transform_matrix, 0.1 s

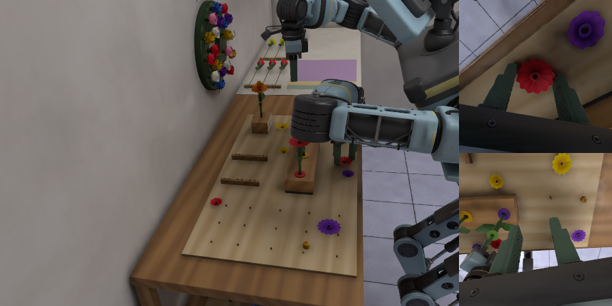R 508 -182 1043, -1 0 -100, 17 -99 0, 35. L 336 -43 825, 0 0 -100, 76 65 0, 46. Base. Camera 332 1062 1545, 28 -80 -53, -96 -26 -10
right matrix: 0.985 0.172 -0.006 0.508 0.172 -0.985 -0.001 -0.182 -0.006 0.000 -1.000 1.043; gripper: 0.035
left matrix: -0.648 0.762 0.004 0.336 0.762 0.648 -0.003 -0.043 -0.005 0.002 -1.000 0.825; gripper: 0.046
base: 0.000 0.000 0.000

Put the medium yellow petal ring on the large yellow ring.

left matrix: -0.647 0.762 0.005 0.336 0.762 0.648 -0.001 -0.043 -0.004 0.003 -1.000 0.825; gripper: 0.042
